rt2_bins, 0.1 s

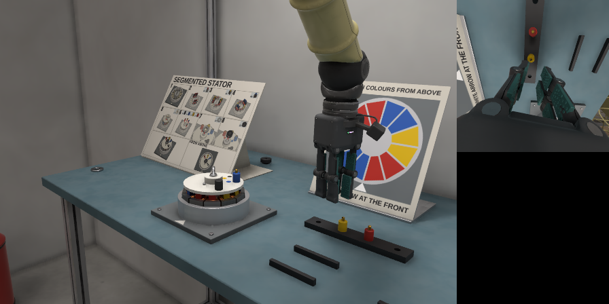R 757 -460 96, 0 1 -100, -98 19 0, 26. Base. Camera 92 -854 368, 67 70 -26, 72 -69 0

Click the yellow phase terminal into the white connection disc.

0 130 125 123 128 128 130 195 128 128 128
